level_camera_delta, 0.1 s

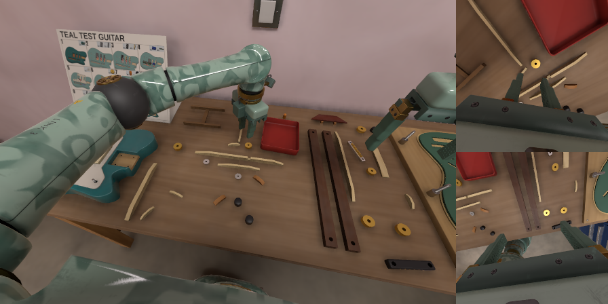R 317 240 198, 0 100 0, 98 0 -17, 110. L 58 409 411, -1 100 0, 51 0 -86, 36. Base. Head 10 52. Camera 1360, 0 79 62, 100 0 0

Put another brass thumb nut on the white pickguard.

R500500500 L514524499501495500500 B500500500 E500500
